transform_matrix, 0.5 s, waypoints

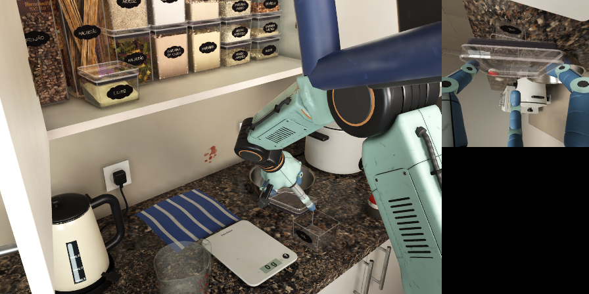R 515 -258 194, 9 -65 -75, 95 -18 27, 80, tips 0 -69 148, 51 29 147, -15 9 146. Camera -46 415 719, 71 -56 -43, -62 -78 -2
matrix: 0.314 0.945 0.091 0.515 0.737 -0.182 -0.651 -0.258 -0.599 0.271 -0.754 0.194; gripper: 0.080; thumb: 0.000 -0.069 0.148; index: 0.051 0.029 0.147; middle: -0.015 0.009 0.146

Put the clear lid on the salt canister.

matrix: 0.444 0.895 -0.029 0.500 0.543 -0.295 -0.786 -0.300 -0.713 0.333 -0.617 0.141; gripper: 0.065; thumb: 0.000 -0.059 0.149; index: 0.041 0.015 0.146; middle: -0.015 0.008 0.146
